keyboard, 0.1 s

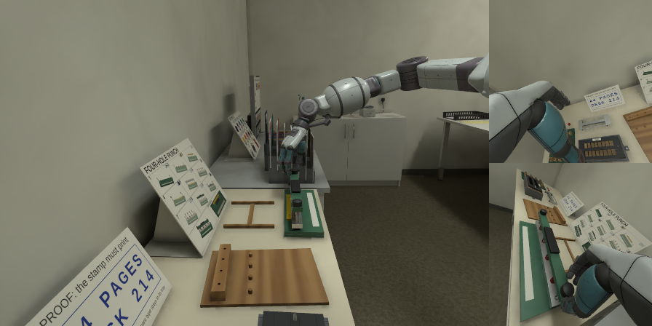R 180 361 1204, -2 100 0, -74 -1 -67, 40, tips 21 29 154, 32 92 155, 9 87 155. L 109 -109 403, 0 100 0, 98 0 20, 119, tips 22 14 152, 30 -130 154, 6 -130 154. Camera 479, -1 26 96, 100 4 0

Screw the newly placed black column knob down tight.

R> r1 x15 thumb 0 2 0 index 0 2 0 middle 0 -1 0
